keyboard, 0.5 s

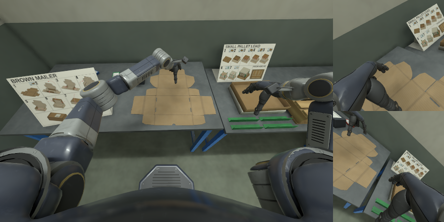R 375 394 302, 0 100 0, 0 0 100, 96, tips 15 -12 123, 21 106 124, 4 106 125, -13 107 122, -28 104 102. L 71 480 585, 27 96 4, -23 11 -97, 96, tips 15 12 123, 23 -106 124, 6 -106 125, -10 -40 66, -21 -38 60. Base. Head 0 57. Camera 649, 0 84 54, 100 0 0

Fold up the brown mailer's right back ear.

L> a54 f21 w16 k3 q11 j3
